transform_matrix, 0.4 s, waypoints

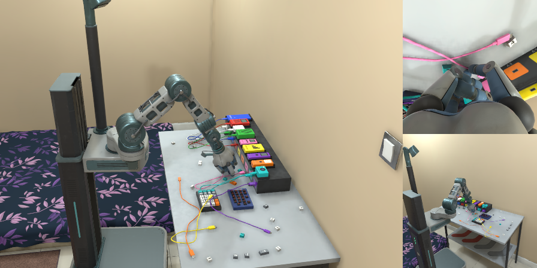R 580 -18 18, 41 15 -90, 85 30 44, 0, tips 0 21 128, 9 0 156, 0 -19 95, -8 0 156. Base. Camera 322 -1707 1115, 6 89 -46, 100 -6 2
matrix: -0.334 0.848 0.413 0.580 0.943 0.299 0.148 -0.018 0.001 0.438 -0.899 0.018; gripper: 0.000; thumb: 0.000 0.021 0.128; index: 0.009 0.000 0.156; middle: 0.000 -0.019 0.095; ring: -0.008 0.000 0.156
base: 0.000 0.000 0.000

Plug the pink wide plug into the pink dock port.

matrix: -0.334 0.849 0.410 0.571 0.943 0.300 0.148 -0.021 0.002 0.436 -0.900 0.018; thumb: 0.000 0.027 0.122; index: 0.008 0.000 0.156; middle: 0.000 -0.023 0.098; ring: -0.007 0.000 0.156
